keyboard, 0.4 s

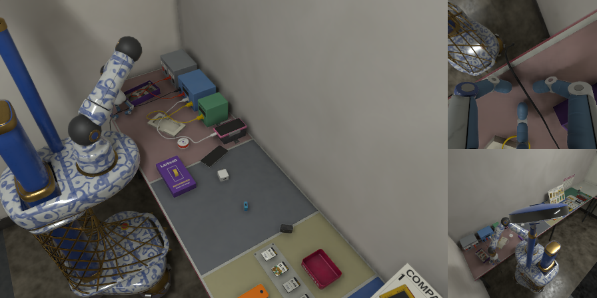R -518 1172 1343, 1 100 1, 49 -1 87, 39, tips 0 -27 133, 24 13 133, -24 14 133. Base. Camera 1180, 0 73 69, 100 0 0

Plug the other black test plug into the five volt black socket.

> x12 thumb 0 5 0 index -6 -3 0 middle 6 -4 0
